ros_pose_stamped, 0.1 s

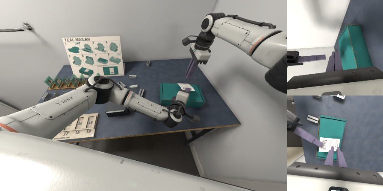R 638 -153 182, 0 0 -100, 99 15 0, 12. L 560 -161 133, 89 -38 -24, -28 -4 -96, 0. Base. Head 12 52. Camera 143 16 560, 60 13 -79, 21 -98 0
right_pose: {position: {x: 0.6379, y: -0.1528, z: 0.1815}, orientation: {x: 0.652, y: 0.758, z: -0.001, w: 0.000}}
right_gripper: {position: 0.0117}
left_pose: {position: {x: 0.5601, y: -0.1609, z: 0.1330}, orientation: {x: -0.482, y: 0.624, z: -0.536, w: 0.303}}
left_gripper: {position: 0.0002}
base: {forward: 0.0000, left: 0.0000, turn_left: 0.000}
head: {pan: 0.209, tilt: 0.909}

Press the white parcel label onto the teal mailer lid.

right_pose: {position: {x: 0.6379, y: -0.1528, z: 0.1785}, orientation: {x: 0.652, y: 0.758, z: 0.000, w: 0.000}}
left_pose: {position: {x: 0.5576, y: -0.1635, z: 0.1180}, orientation: {x: -0.482, y: 0.624, z: -0.536, w: 0.302}}
left_gripper: {position: 0.0000}
head: {pan: 0.207, tilt: 0.907}
